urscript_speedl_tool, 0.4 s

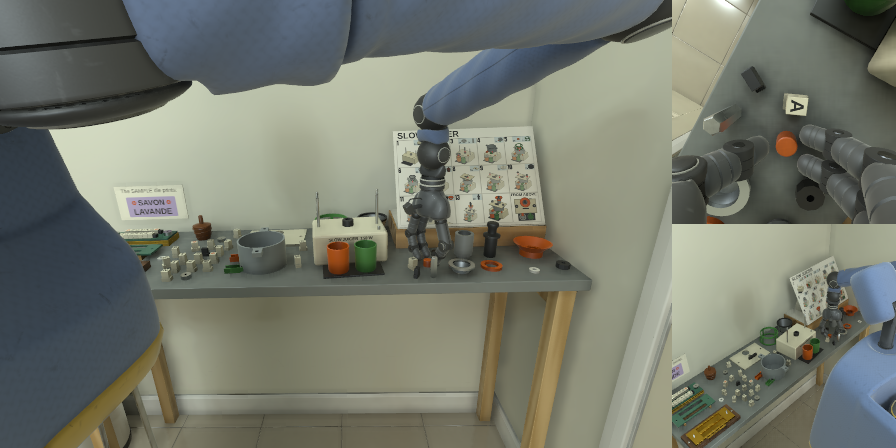R 227 394 852, 0 100 0, -45 0 89, 28, tips 0 -26 177, 15 24 178, -15 24 178. Base. Camera 426, -1 33 94, 100 4 0

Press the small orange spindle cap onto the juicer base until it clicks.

speedl(in_tool([0.002, -0.001, 0.017, 0.00, 0.00, 0.00]), a=5)
rq_move(211)
set_thumb([0.000, 0.005, 0.000])
set_index([0.000, -0.005, 0.000])
set_middle([0.000, -0.005, 0.000])
set_base([0.000, 0.000, 0.000])
